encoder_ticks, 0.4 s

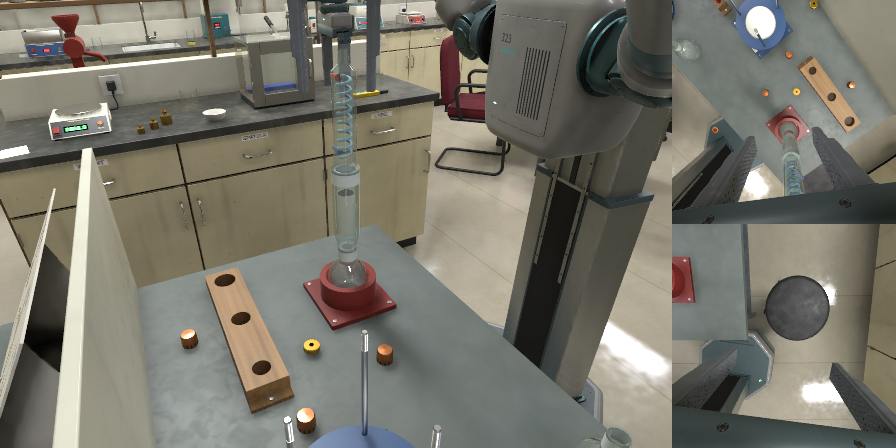R joints -20 134 26 132 123 -63 52, 419 -311 1136, 0 0 -100, 0 -100 0, 128. L joints 120 37 -91 97 -64 103 -49, 563 196 1258, -1 -1 -100, 93 -36 0, 76. Torso joints 734. Base. Camera 727 760 1381, -23 -84 -50, -96 28 -3
1825,3575,2339,3547,3444,1326,2635,128,3409,2471,1009,3150,1322,3219,1495,76,734,0,0,2048

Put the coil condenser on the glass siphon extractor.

1825,3575,2339,3547,3443,1326,2635,128,3411,2483,1003,3136,1313,3230,1468,76,734,0,0,2048
